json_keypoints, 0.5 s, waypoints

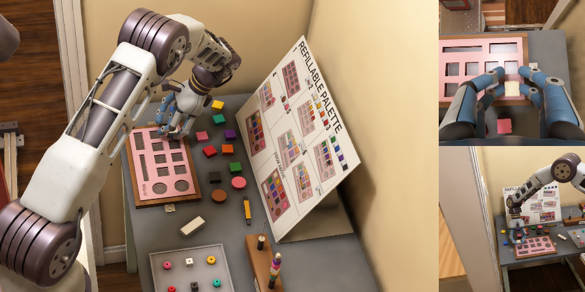R 600 498 42, -50 1 -87, 1 100 0, 22, tips 18 -19 147, 18 19 147, -18 20 147, -18 -20 147. Base. Camera 373 -773 1401, 19 65 -74, 98 -21 6
{"arm": {"points": [660.0, 496.9, 145.8, 600.0, 476.9, 41.7, 600.6, 519.0, 41.8], "thumb": [18.4, -19.1, 146.7], "index": [18.4, 19.0, 146.6], "middle": [-18.4, 20.2, 146.8], "ring": [-18.4, -20.2, 146.9]}, "base": [0.0, 0.0, 0.000]}

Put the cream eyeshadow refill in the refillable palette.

{"arm": {"points": [662.8, 496.8, 144.4, 602.8, 469.7, 40.2, 603.5, 526.1, 40.4], "thumb": [18.4, -26.4, 146.7], "index": [18.4, 26.2, 146.6], "middle": [-18.4, 24.6, 145.8], "ring": [-18.4, -24.5, 145.7]}, "base": [0.0, -0.1, 0.000]}
